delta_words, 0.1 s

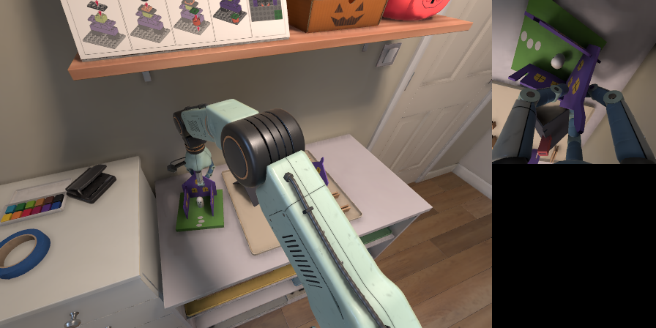R -159 602 529, 0 100 0, -13 0 99, 16, tips 0 -18 146, 12 9 145, -12 8 145. Base. Camera 709, 0 70 71, 100 0 0

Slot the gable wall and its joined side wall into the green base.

R up 1 away 1 open 10t500497501i505502501m495502501 B500500500
